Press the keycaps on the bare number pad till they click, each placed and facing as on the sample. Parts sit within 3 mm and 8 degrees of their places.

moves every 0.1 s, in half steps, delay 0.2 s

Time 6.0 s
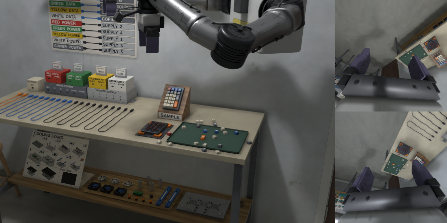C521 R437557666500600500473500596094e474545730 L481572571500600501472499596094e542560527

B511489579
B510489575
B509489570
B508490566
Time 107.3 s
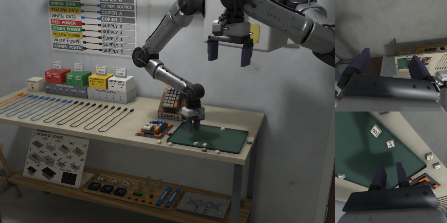C521 R528689679500600501407500463027e471615734 L537572529500600500422500563094e611560528

R545512463500588500500
R536518471500570500500
R527524478500552500500
R514524488500532500500
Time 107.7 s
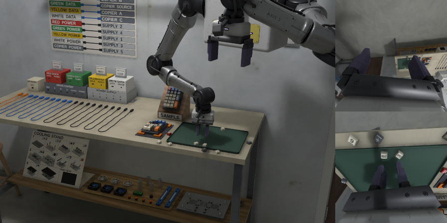C521 R538691671500600500405500530027e488625734 L537572529500600500422500563094e611560528

R509520493500518500500
hold
hold
R498500500
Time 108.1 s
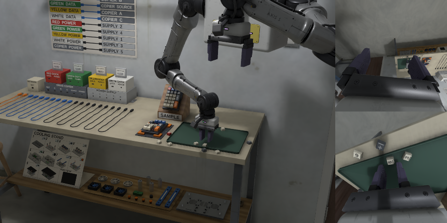C521 R541696668500600500413500550027e497629734 L537572529500600500422500563094e611560529

hold
hold
hold
R500512500
R498524500
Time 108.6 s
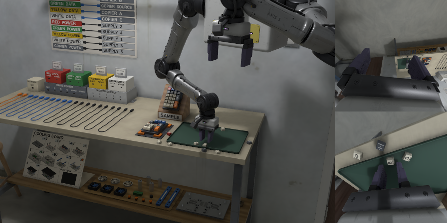C521 R541696668500600500413500550027e498629734 L537572529500600500422500563094e611560529

R498526500
R500522500
R500514500
R500504500498500500487
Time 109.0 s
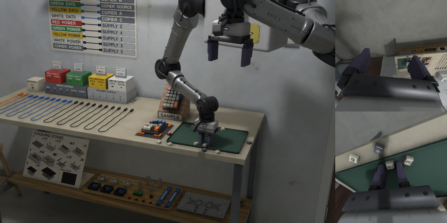C521 R541701668500600500413500550027e498629733 L537572529500600500422500563094e611560529

R500500500
hold
hold
hold
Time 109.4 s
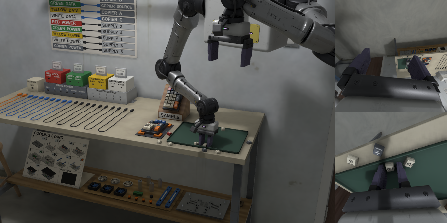C521 R541702668500600499413500550026e498629733 L537572529500600500422500563094e611560529

hold
R500498500
R500486500500500500496
R496474503500498500500
R484462512500486500500
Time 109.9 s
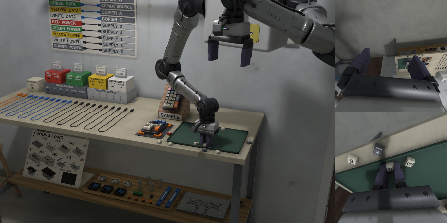C521 R541701668500600500413500550018e499630733 L537572529500600500422500563094e611560529

R464458528500472500500e441470515
R436462548500452500500e410450521
R416474563502436500500e397430527
R406486574502426500500e395414527
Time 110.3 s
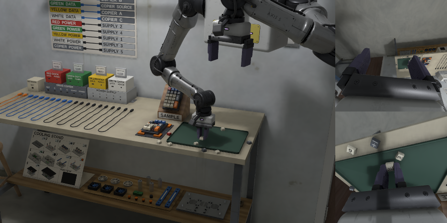C521 R536693672500600499407500536018e492626736 L537572529500600500422500563094e611560528

R402496577500422500500e401406526
R398500577500422500500
R400500577500422500500
R400500577500420500500
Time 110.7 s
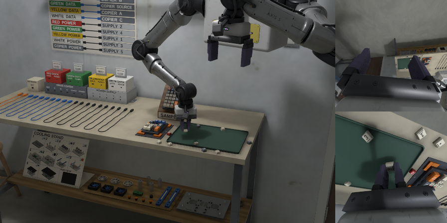C521 R515691688500600500402500481018e470609742 L537572529500600500422500563094e611560529

R400500577500420500500
R404502575500426500500
R413504569500430500500
R429506555500442500500
